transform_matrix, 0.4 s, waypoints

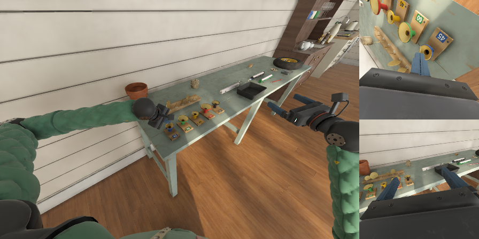R 629 -353 264, 93 35 -7, 36 -92 18, 110. L 608 150 96, 55 -28 -79, -71 36 -61, 0. Camera 141 13 546, 73 11 -67, 15 -99 0
right matrix: 0.002 0.360 0.933 0.629 0.195 -0.915 0.352 -0.353 0.981 0.181 -0.072 0.264; gripper: 0.110
left matrix: -0.451 -0.705 0.547 0.608 -0.893 0.356 -0.276 0.150 0.000 -0.613 -0.790 0.096; gripper: 0.000

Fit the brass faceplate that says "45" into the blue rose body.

right matrix: 0.001 0.359 0.933 0.629 0.195 -0.915 0.352 -0.353 0.981 0.182 -0.071 0.264
left matrix: -0.451 -0.704 0.548 0.610 -0.893 0.356 -0.276 0.148 -0.001 -0.614 -0.790 0.090; gripper: 0.012
